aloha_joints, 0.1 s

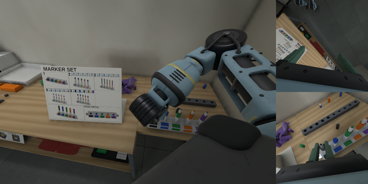R joints 131 39 -118 137 -115 110 156, 410 -280 138, 37 -60 -71, -86 -51 -2, 19. L joints 4 141 41 73 134 -107 19, 464 374 491, 0 0 -100, 0 100 0, 110. Torso joints 410. Base. Head -31 42. Camera 183 -43 522, 63 -38 -67, -51 -86 0
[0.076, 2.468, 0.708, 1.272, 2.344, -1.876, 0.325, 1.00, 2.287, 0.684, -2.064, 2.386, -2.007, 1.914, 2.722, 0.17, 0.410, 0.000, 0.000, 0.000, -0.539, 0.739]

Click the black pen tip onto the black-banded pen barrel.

[0.075, 2.468, 0.707, 1.272, 2.344, -1.875, 0.324, 1.00, 2.277, 0.676, -2.070, 2.374, -2.013, 1.913, 2.720, 0.00, 0.410, 0.000, 0.000, 0.000, -0.538, 0.739]
